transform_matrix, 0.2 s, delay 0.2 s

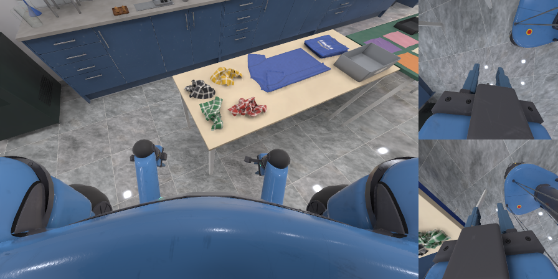R 303 -253 102, 14 0 -99, -99 0 -14, 41. L 343 248 103, 14 0 -99, -99 0 -14, 40. Base. Head 0 62. Camera 93 0 811, 47 0 -88, 0 -100 0
right matrix: 0.000 -0.990 0.140 0.303 -1.000 0.001 0.002 -0.253 -0.002 -0.140 -0.990 0.102; gripper: 0.041
left matrix: -0.001 -0.990 0.144 0.343 -1.000 0.001 -0.002 0.248 0.002 -0.144 -0.990 0.103; gripper: 0.040
base: 0.000 0.000 0.000
head: 0.002 1.082

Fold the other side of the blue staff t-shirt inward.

right matrix: 0.000 -0.990 0.139 0.304 -1.000 0.001 0.001 -0.253 -0.001 -0.139 -0.990 0.102
left matrix: -0.001 -0.990 0.143 0.344 -1.000 0.001 -0.002 0.248 0.002 -0.143 -0.990 0.102
base: 0.012 0.102 -0.225
